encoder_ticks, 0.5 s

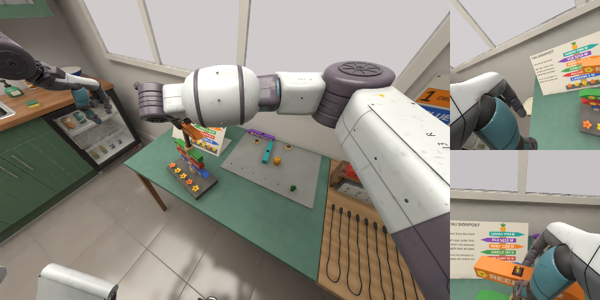R joints 104 0 -95 102 48 -98 145, 604 296 373, 27 37 -89, 82 -57 1, 10, tips 24 39 153, 25 83 154, 9 56 79. L joints 101 100 -78 120 76 -68 33, 508 567 446, 0 0 -100, -98 -17 0, 26, tips 22 -26 153, 22 -90 155, 9 -54 92. Torso joints 549. Base. Head 12 46. Camera 133 17 750, 68 15 -71, 22 -98 0
3230,2043,968,3210,2592,938,3700,10,24,39,153,25,83,154,9,56,79,3194,3188,1159,3418,2918,1279,2423,26,22,-26,153,22,-90,155,9,-54,92,549,0,0,2048,2190,2566

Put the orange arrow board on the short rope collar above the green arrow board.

3170,2035,899,3193,2524,978,3740,0,27,65,143,27,56,145,9,56,79,3195,3189,1159,3418,2919,1280,2423,26,23,-26,153,22,-90,155,9,-54,92,549,0,0,2048,2189,2566
